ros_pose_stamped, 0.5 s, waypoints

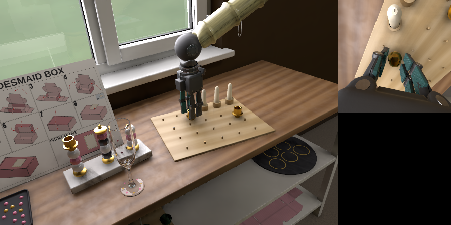R 708 -221 807, -1 0 -100, -96 29 1, 40. Camera 207 423 1286, 59 -62 -51, -75 -65 -8
pose: {position: {x: 0.7077, y: -0.2208, z: 0.8074}, orientation: {x: 0.595, y: -0.804, z: -0.003, w: 0.003}}
gripper: {position: 0.0402}

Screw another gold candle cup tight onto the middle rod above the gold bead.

pose: {position: {x: 0.7079, y: -0.2210, z: 0.8068}, orientation: {x: 0.595, y: -0.804, z: -0.003, w: 0.003}}
gripper: {position: 0.0112}
